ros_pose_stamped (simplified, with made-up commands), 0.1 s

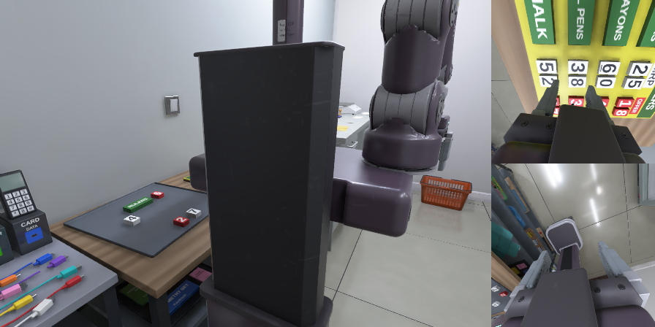R 293 -230 239, 0 0 -100, -21 -98 0, 94. L 534 405 81, 1 0 -100, 23 97 0, 53. Base. Camera -535 -202 457, 81 50 -30, 52 -85 -2
right_pose: {position: {x: 0.2933, y: -0.2299, z: 0.2393}, orientation: {x: 0.994, y: -0.108, z: 0.000, w: 0.001}}
right_gripper: {position: 0.0940}
left_pose: {position: {x: 0.5341, y: 0.4054, z: 0.0812}, orientation: {x: 0.114, y: 0.993, z: 0.001, w: 0.005}}
left_gripper: {position: 0.0534}
base: {forward: 0.0000, left: 0.0000, turn_left: 0.000}

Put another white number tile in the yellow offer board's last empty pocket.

right_pose: {position: {x: 0.2931, y: -0.2302, z: 0.2393}, orientation: {x: 0.994, y: -0.108, z: 0.001, w: 0.001}}
left_pose: {position: {x: 0.5089, y: 0.3865, z: 0.1212}, orientation: {x: 0.234, y: 0.972, z: 0.000, w: 0.005}}
base: {forward: -0.0001, left: 0.0000, turn_left: 0.000}
